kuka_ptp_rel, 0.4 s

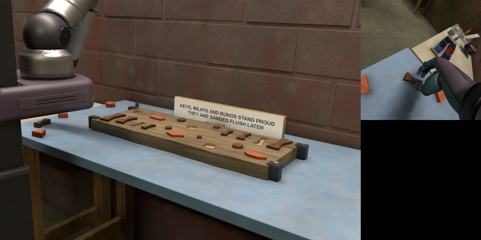R joints -31 59 31 102 38 14 -109, 234 444 57, 0 -1 -100, -48 88 0, 23, tips 15 28 124, 24 66 126, 6 65 125, -10 40 66, -22 39 60. Torso joints 810. Base. Camera -400 -976 444, 67 69 -27, 72 -69 3

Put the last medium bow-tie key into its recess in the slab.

PTP_REL {A1 0.59, A2 3.72, A3 0.80, A4 -1.10, A5 -2.07, A6 -2.31, A7 -0.51}
